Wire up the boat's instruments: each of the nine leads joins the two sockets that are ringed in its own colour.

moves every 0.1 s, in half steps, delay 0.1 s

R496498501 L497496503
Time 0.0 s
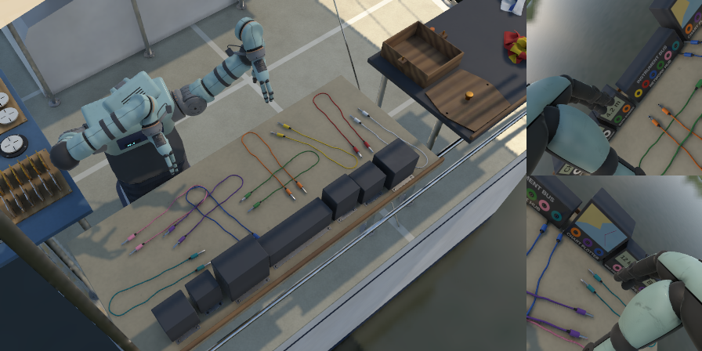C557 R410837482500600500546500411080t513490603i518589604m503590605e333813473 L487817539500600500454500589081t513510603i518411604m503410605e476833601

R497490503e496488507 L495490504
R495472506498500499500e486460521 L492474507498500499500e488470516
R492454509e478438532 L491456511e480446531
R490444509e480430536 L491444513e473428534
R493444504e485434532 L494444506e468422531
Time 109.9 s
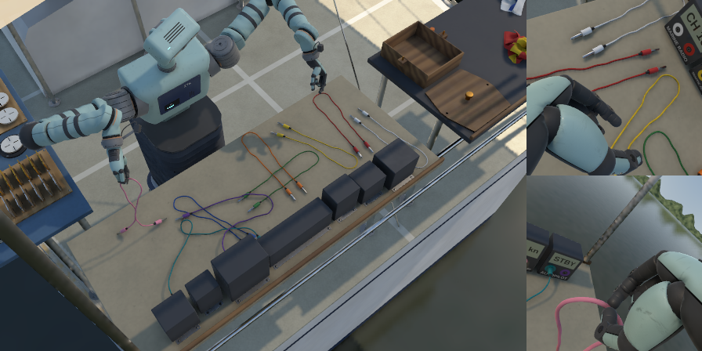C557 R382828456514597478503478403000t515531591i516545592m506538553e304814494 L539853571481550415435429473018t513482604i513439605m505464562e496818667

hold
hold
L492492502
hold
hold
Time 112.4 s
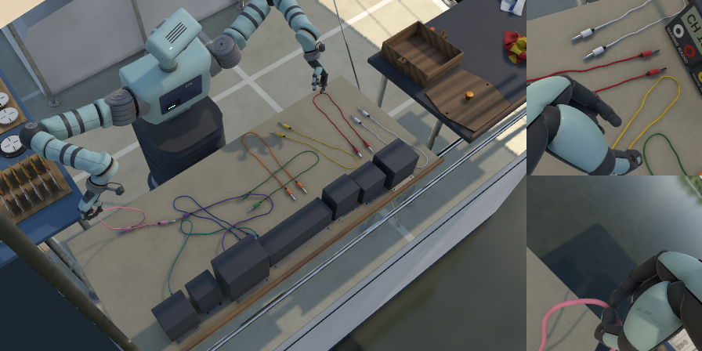C557 R347860442499600495422496438000t515531591i516545592m506538553e301819497 L540853571481550415435429473018t513482604i513439605m505464562e497818667

R465570488506534498500
R465574488506532498500
R465580488503522497500
R467586489
R472586492500502500500
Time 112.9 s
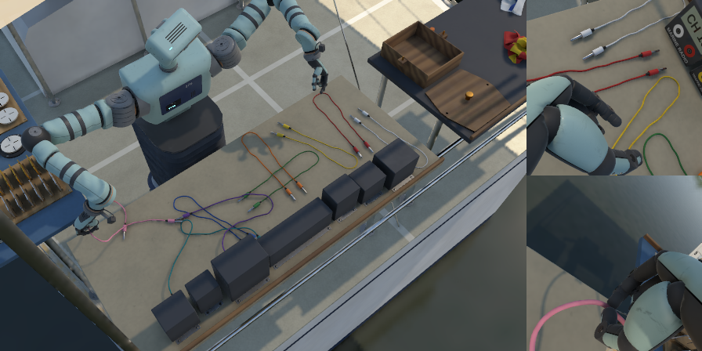C557 R337882438500600500408500460000t515531591i516545592m506538553e303819493 L540853571481550415435429473018t513482604i513439605m505464562e497818667

R477580494
R484572495
R489558497
R494532500t500503498i500498498m500499502
Rt500494501i499508500m500498506
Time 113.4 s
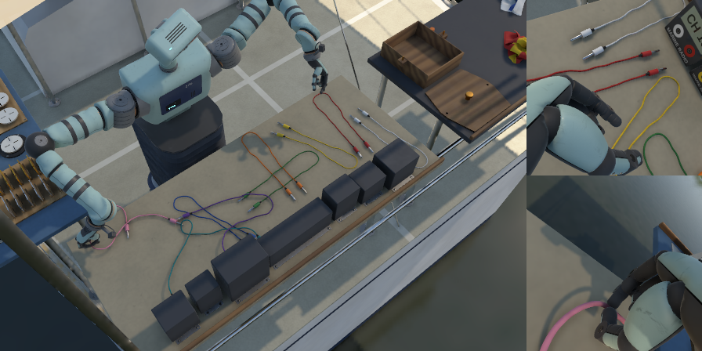C557 R333903436500600501408500461000t515531591i516545592m506538553e306821489 L540853571481550415435429473018t513482604i513439605m505464562e497818667

Rt499487500i498515500m500499506
Rt499486500i498516500
Ri499510500m500500505
Rt500497500
hold
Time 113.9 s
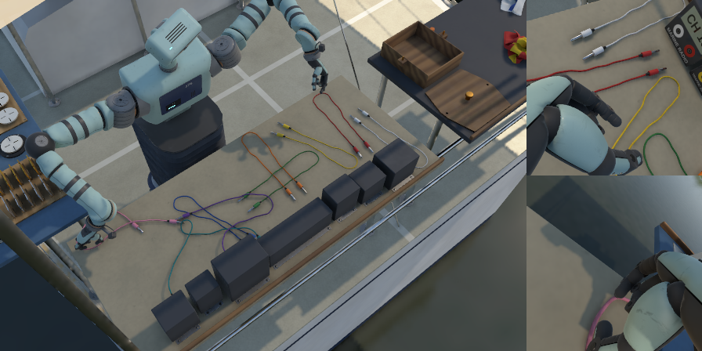C557 R333903436500600500408500461018t514518591i514561591m506536561e306821489 L540853571481550415435429473018t513482604i513439605m505464562e497818667

R498494501t500497500i500503500
R498484501t498491500i499508500
R499474502t499488504i499511504
R499468502
R501466502
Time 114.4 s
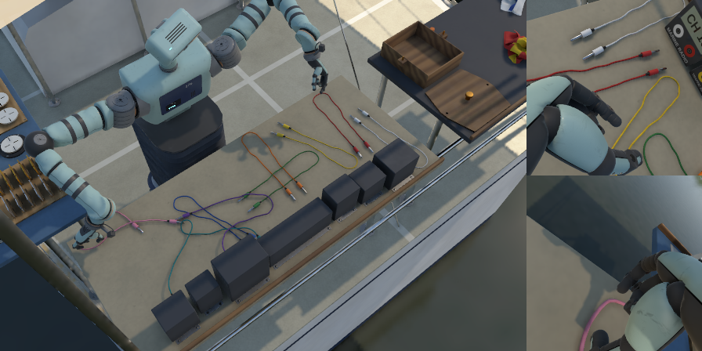C557 R332899436500600500408500461031t513509593i513570594m506536562e306821490 L540853571481550415435429473018t513482604i513439605m505464562e497818667

R501468502
R498466501
R498452501
R499436502
R499430502
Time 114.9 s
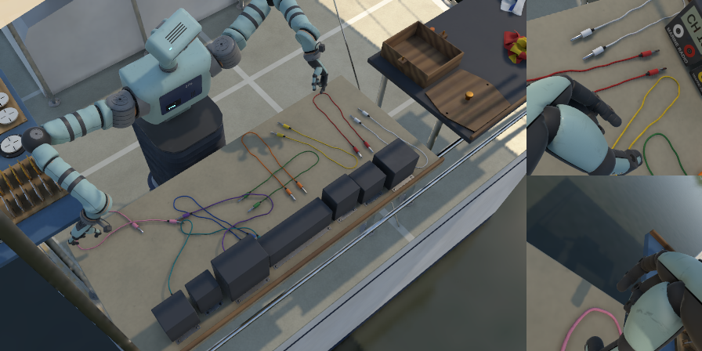C557 R332888436500600500408500461036t513506595i513573595m506536562e303820493 L540853571481550415435429473018t513482604i513439605m505464562e497818667

R499436502
R498460501
R500486500
hold
hold
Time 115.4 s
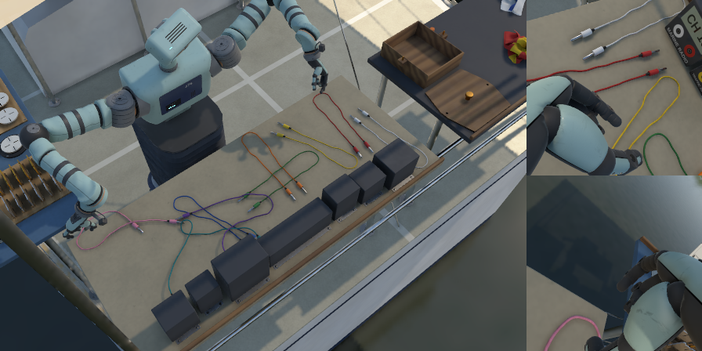C557 R332878436500600500408500461036t513506595i513573595m506536562e301819496 L540853571481550415435429473018t513482604i513439605m505464562e497818667

hold
R499496502
Ri500501501
Rt500497504i499505505
Rt500491508i499510508
Rt500486508i500513507
Rt501488504i501510503
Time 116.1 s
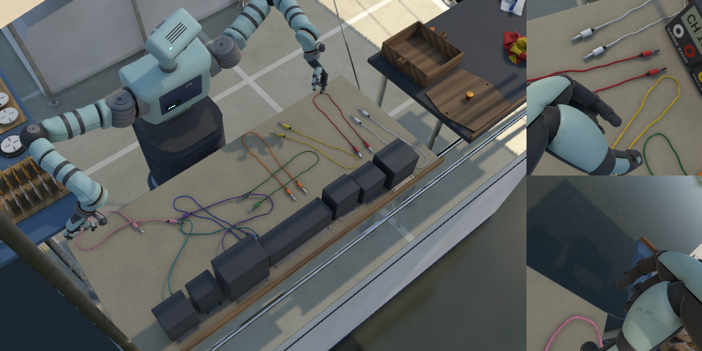C557 R332878436500600500408500461046t513500601i512582602m506536562e301819496 L540853571481550415435429473018t513482604i513439605m505464562e497818667

Rt500494501
Rt500497500
hold
hold
R503496503498502499500t500502500i500499500
R525496513491514497500t500510501i500494500
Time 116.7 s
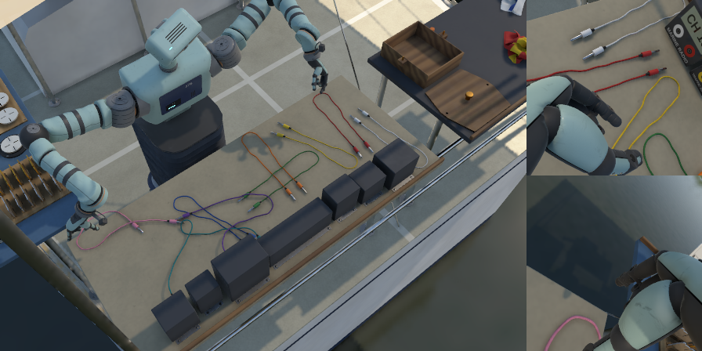C557 R332878436500600500408500461059t513490603i513586605m506536562e301819496 L540853571481550415435429473018t513482604i513439605m505464562e497818667

R552494526486526496500t500513501i500489500
R569494533484530495500t500514501i500490500
R576494537482530495500t500513500i500490500
R582496542482532497500t500512500i500489500
R586498543482532497500t500512500i500489500e565490447
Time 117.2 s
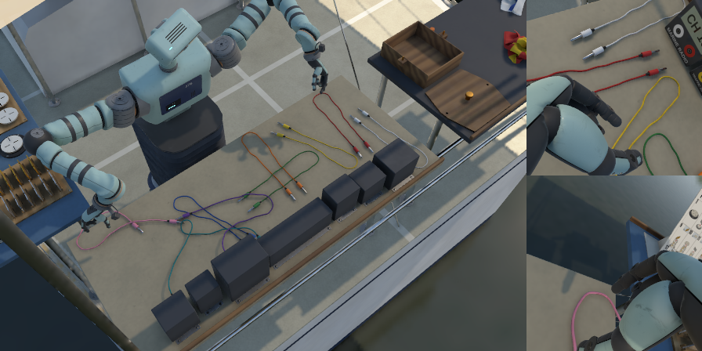C557 R347877442502599487402500481036t513506605i513573606m506536562e307818489 L540853571481550415435429473018t513482604i513439605m505464562e497818667

R591502543482530497500t500501500i500500499e579486444
R593502543483530499500t500505499i500496499m500500499e594484444
R593504545484532501500t500501500i500496500m500501500e605484447
R593506545484530501500t500503500e616482456
R595510544482530503500t500502500i500498500e622488462
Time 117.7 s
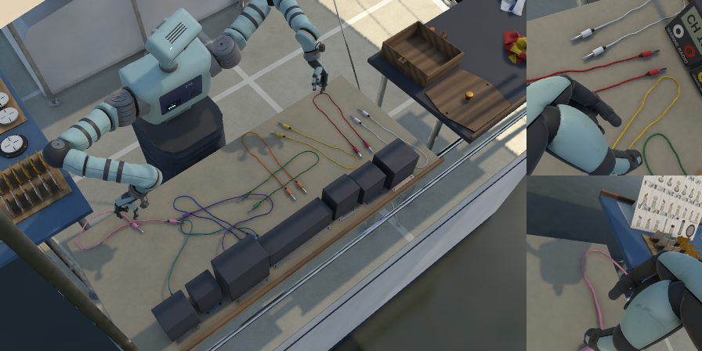C557 R372878453497595469401500511022t513515604i513563605m506536562e329815475 L540853571481550415435429473018t513482604i513439605m505464562e497817667

R595512542482532503500t500508499i500494499m500500499e625496472
R592514541484532503500t500501500i500499500m499500500e622508481
R590518541485530505500t500504499i500495499m500500499e622522488
R585520537483530507500t500498500i500502500m500500501e615526498
R580524534483532507500e611528508
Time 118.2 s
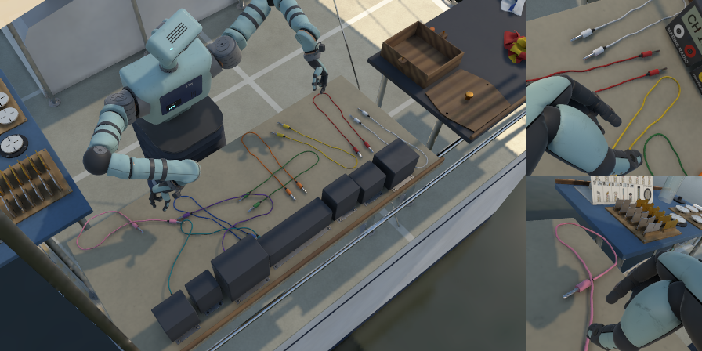C557 R397882464481588457408500539015t513520604i513558605m505537562e363815468 L540853571481550415435429473018t513482604i513439605m505464562e497818667

R574526530485532507500i500503501e600536513
R565532526486530509500e593542517
R555534521486530509500e584538522
R546538515486532510500
R533540506486530510500e566542526
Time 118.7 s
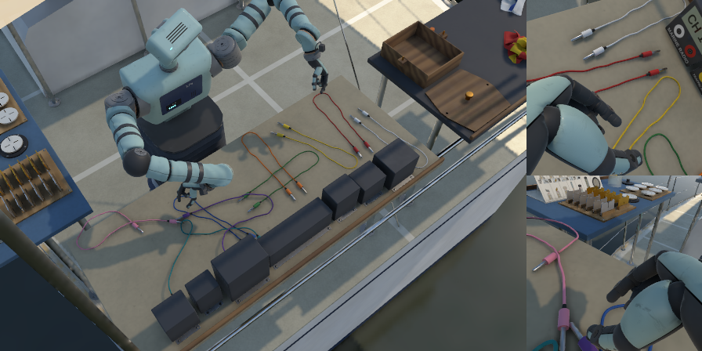C557 R416890472459578453424499565018t513518604i513561606m505537563e390824472 L540853571481550415435429473018t513482604i513439605m505464562e497818667

R520540502488528510500e551540522
R509524501492518507500
hold
hold
hold
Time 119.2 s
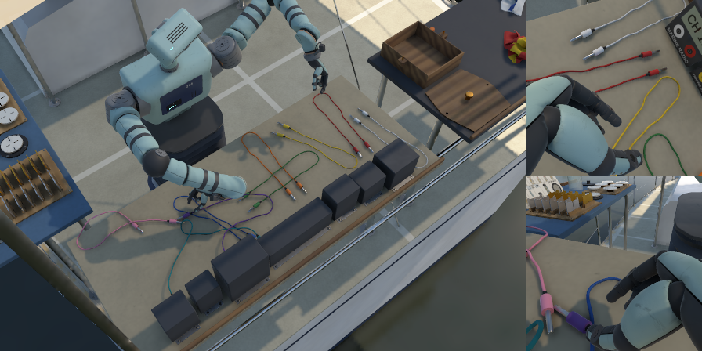C557 R421898473444570456439500579018t513518604i513561606m505537563e400832477 L540853571481550415435429473018t513482604i513439605m505464562e496818667

hold
R498500501
R498500499
hold
hold
